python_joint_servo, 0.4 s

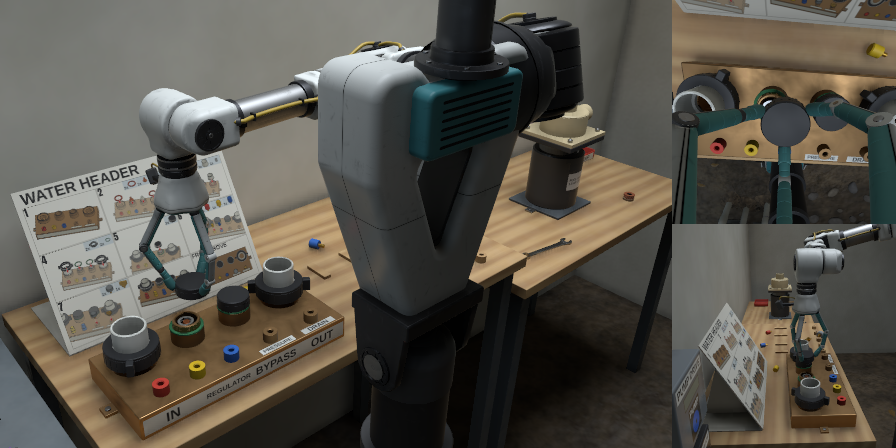R joints 74 20 -92 112 73 -89 -152, 461 53 152, 0 -1 -100, -43 -90 1, 52, tips 0 -30 199, 29 17 199, -28 17 199. Torso joints 497. Base. Camera -442 513 787, 67 -58 -47, -65 -76 1
arm.servo_j([1.291, 0.342, -1.611, 1.954, 1.277, -1.561, -2.645])
arm.gripper.move(0.052)
arm.move_thumb(0.000, -0.030, 0.199)
arm.move_index(0.029, 0.017, 0.199)
arm.move_middle(-0.028, 0.017, 0.199)
torso.move(0.497)
base.move(0.000, 0.000, 0.000)

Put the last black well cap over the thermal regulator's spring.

arm.servo_j([1.251, 0.303, -1.657, 1.911, 1.220, -1.508, -2.747])
arm.gripper.move(0.037)
arm.move_thumb(0.000, -0.015, 0.196)
arm.move_index(0.008, 0.004, 0.193)
arm.move_middle(-0.006, 0.004, 0.193)
